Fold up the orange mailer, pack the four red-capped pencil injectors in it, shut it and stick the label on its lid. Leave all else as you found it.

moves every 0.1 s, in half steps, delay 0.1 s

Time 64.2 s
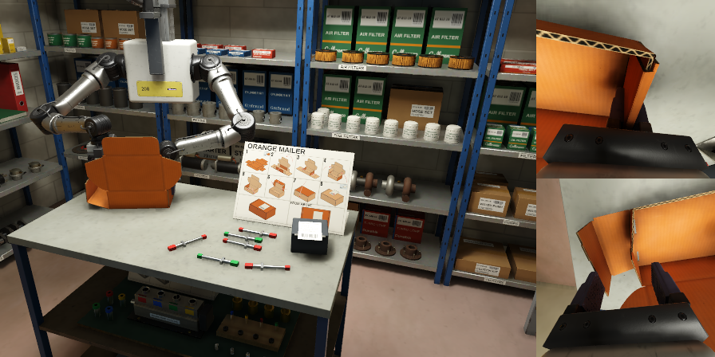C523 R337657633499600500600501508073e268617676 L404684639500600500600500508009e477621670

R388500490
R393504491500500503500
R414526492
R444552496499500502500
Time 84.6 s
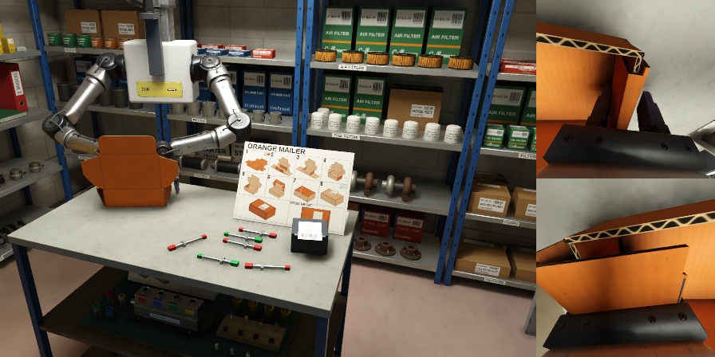C523 R344684633490599499599510509067e280628676 L404684639510599501599490508040e473621667

R513502502500500483500 L487502501500500517500
R504502501
R501500498501500498500
hold
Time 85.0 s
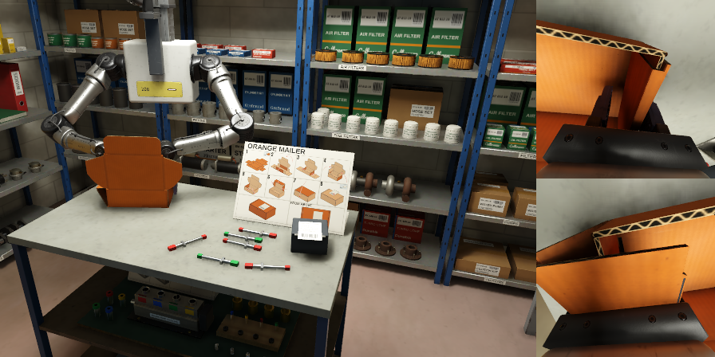C523 R346684634500600500600500509067e278629678 L402684639500600501600500508040e476621669

hold
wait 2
R500504500 L500504497
hold
hold
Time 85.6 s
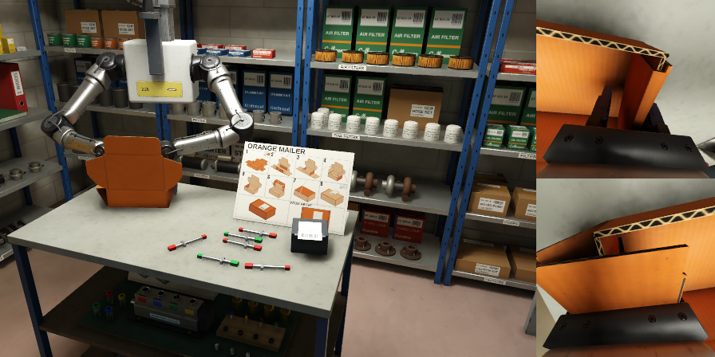C523 R346684634500600500600500509067e278629678 L402684638500600501600500508040e476621669

L500502500
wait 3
R497502500500500503500 L502502501500500497500
R492502504498502516500 L513502502501502486500
R484500508498504530500 L522500504501504471500
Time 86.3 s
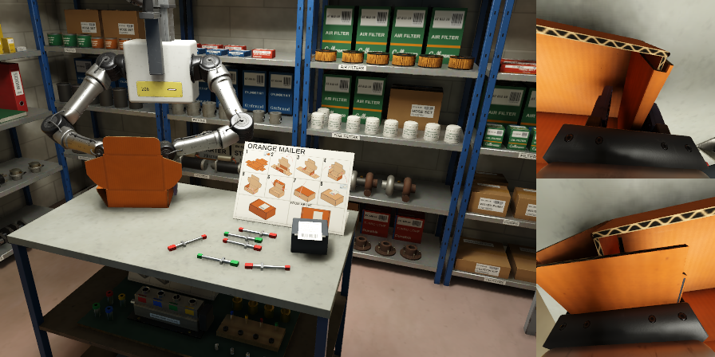C523 R345685634499600500600501508067e278629678 L403685639502600501600498508040e476622669

R481498506497502538500 L525498503503502462500
R475504504497502545500e530490472 L518498503504502464500
R476512502496502539500 L509502501502500477500
R479522502496500532500 L506510502
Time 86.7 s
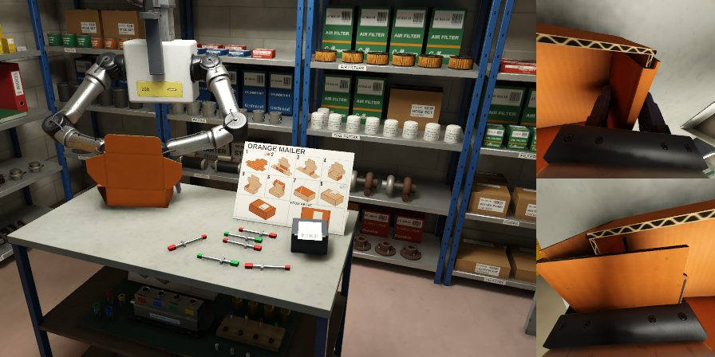C523 R344683635485599500599515507069e280628675 L406684639526597502596474506041e470620665

R482530501 L508520503
R480536503 L508528503
R482536504 L508526503
R482534504 L509522504
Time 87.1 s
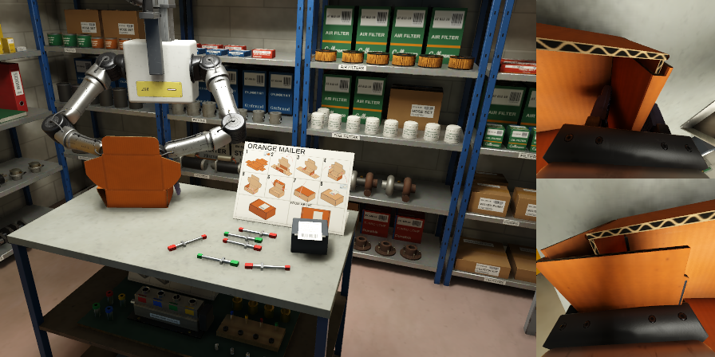C523 R344685634487599500599513508068e280628675 L406686639527596502596473507041e468621665

L509522504
hold
hold
R484522505
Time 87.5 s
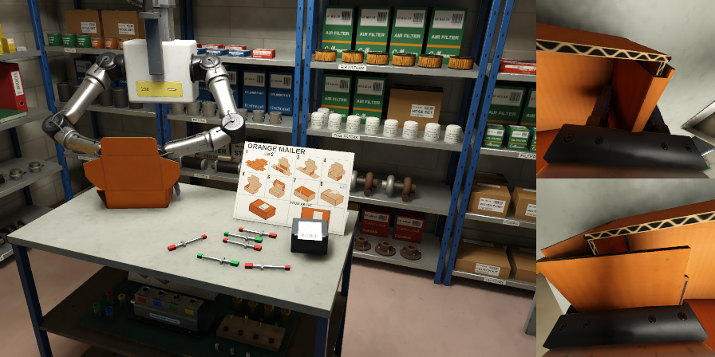C523 R344686634488599500599512508068e280628676 L406686639527596502596473507040e468621665

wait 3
R484526505 L512526504
R484530505 L512532504
R484532505 L512534504
hold
